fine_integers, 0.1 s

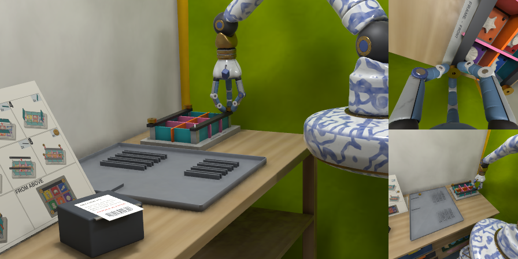R 537 -177 882, -1 1 -100, 99 -16 -1, 21, tips 0 -17 146, 17 7 146, -18 9 145. Base. Camera -254 1605 1286, 44 -87 -24, -89 -45 -4
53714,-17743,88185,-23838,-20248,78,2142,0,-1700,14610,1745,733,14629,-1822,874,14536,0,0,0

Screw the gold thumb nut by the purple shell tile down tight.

53995,-17844,88236,-28033,-14034,-24,629,0,-837,14220,412,482,14064,-1113,576,14201,0,-8,-3
